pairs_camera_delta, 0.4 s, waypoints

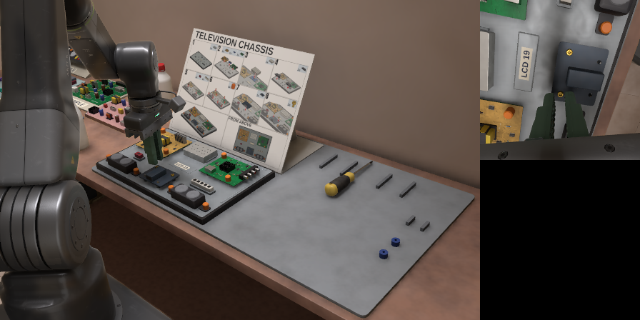R -188 -7 1211, 7 86 50, -45 48 -76, 11. Base. Camera 1355, -7 -86 -50

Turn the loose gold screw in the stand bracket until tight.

position x=+0 y=+0 z=+0 rotation rx=-3.9 ry=-47.0 rz=-27.3 | base forward=+0 left=+0 turn_left=+0.0
